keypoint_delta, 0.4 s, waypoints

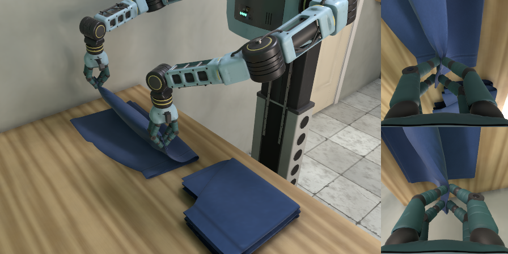R -360 617 1227, -10 99 13, -89 -3 -46, 0, tips 17 -1 129, 19 13 133, -19 10 132, -19 -6 132. L -89 679 931, 1 100 0, 91 -1 42, 0, tips 19 1 131, 19 -15 132, -19 -22 129, -19 -6 127. Base. Camera 778, -1 56 83, 100 1 0

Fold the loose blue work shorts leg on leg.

R494512496496500499496499499t502528478i500452459m500454460r500544459 L496506498503501501495500497t500469476i500547462m500540477r500469469 B500500500
